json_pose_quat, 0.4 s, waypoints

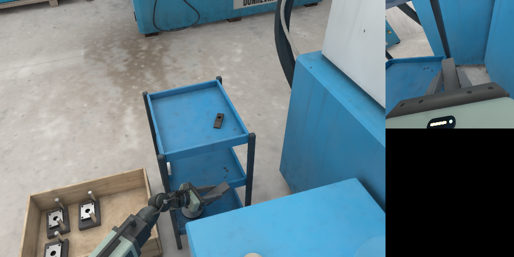R -94 -768 444, -45 -79 -41, -87 49 1, 39. Camera -498 -77 1516, 43 -61 -67, -86 -51 -8
{"arm": {"position": [-0.094, -0.768, 0.444], "rotation": [0.469, 0.428, -0.723, 0.271], "gripper": 0.039}}

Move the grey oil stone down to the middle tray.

{"arm": {"position": [-0.032, -0.840, 0.456], "rotation": [0.417, 0.567, -0.601, 0.379], "gripper": 0.030}}
